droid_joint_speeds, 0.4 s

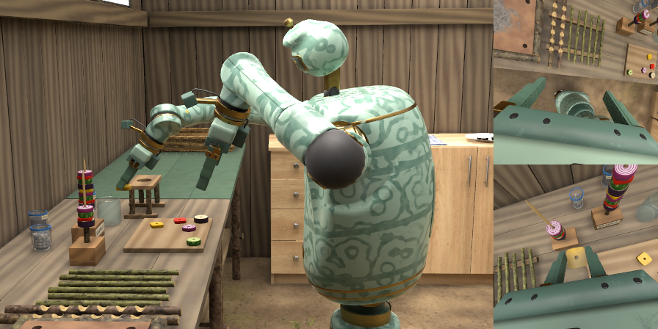R joints 107 32 -95 95 -143 86 44, 642 -141 203, 58 0 -81, 0 -100 -1, 36. L joints -9 96 59 139 -99 105 22, 349 285 327, 37 -23 -90, -8 -97 21, 110. Torso joints 272. Base. Camera 180 1533 586, 7 -98 -19, -100 -7 -1

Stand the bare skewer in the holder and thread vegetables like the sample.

[0.23, -0.35, 0.09, -0.65, 0.45, -0.08, -0.60, 0.70, 0.00, 0.00, 0.00, 0.00, 0.00, 0.00, 0.00, 0.00, -0.002, 0.000, 0.000, 0.000]
